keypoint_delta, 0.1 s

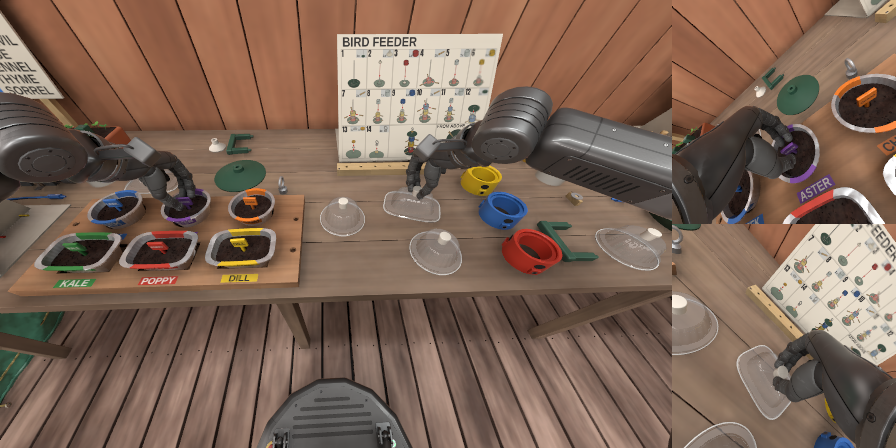R 187 340 380, 0 100 0, -25 0 97, 11, tips 15 32 124, 24 58 125, 6 58 125, -10 41 59, -21 40 53. L -316 327 334, 1 100 2, -3 2 -100, 19, tips 15 -30 124, 24 -64 125, 6 -64 126, -10 -40 66, -21 -39 59. Base. Camera 395, 1 77 63, 100 -1 0

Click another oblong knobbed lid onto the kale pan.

R499464500497501511502500490t502521493i498489496m499491496r500501498l500501499 L490471508499501493500500508t500506500i500495500m500494500r500499500l500500500 B500500500
